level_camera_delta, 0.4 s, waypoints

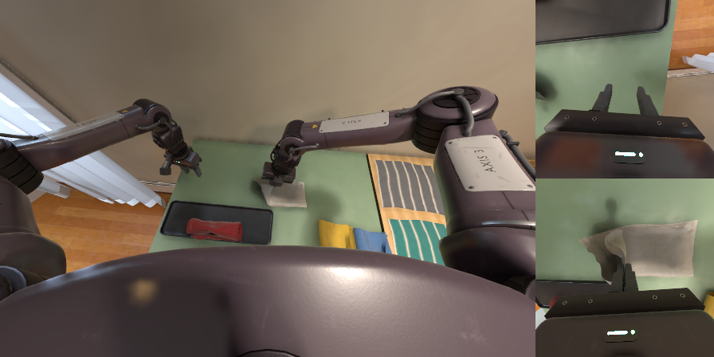R 23 632 335, -17 98 8, 98 18 -10, 2. L -301 614 377, 0 100 0, -96 0 27, 44. Base. Head 0 60. Camera 1508, 0 87 49, 100 0 0

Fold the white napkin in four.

R511494499500500504498 L499500500 B499500500 E500499
